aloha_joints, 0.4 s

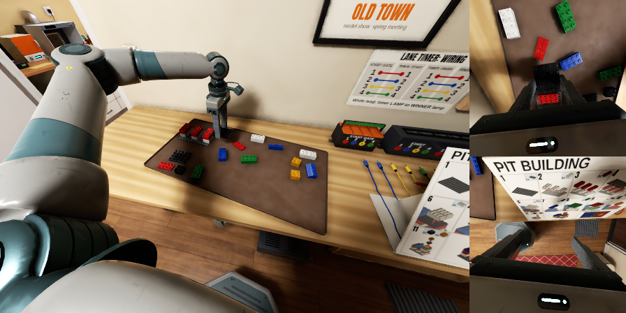R joints -6 118 23 119 -58 89 -144, 415 -437 253, 0 0 -100, 0 -100 0, 128. L joints 107 47 -107 96 101 -84 -38, 629 309 81, 0 0 -100, -100 -8 0, 63. Torso joints 653. Base. Head 23 46. Camera 129 31 499, 64 27 -72, 39 -92 0
[1.868, 0.826, -1.874, 1.683, 1.764, -1.465, -0.672, 0.49, -0.099, 2.065, 0.398, 2.069, -1.007, 1.562, -2.521, 1.00, 0.653, 0.000, 0.000, 0.000, 0.403, 0.794]

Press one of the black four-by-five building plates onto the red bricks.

[1.881, 1.001, -1.895, 1.575, 1.732, -1.509, -0.967, 0.41, -0.100, 2.066, 0.399, 2.068, -1.007, 1.561, -2.521, 1.00, 0.652, 0.000, 0.000, 0.000, 0.402, 0.795]
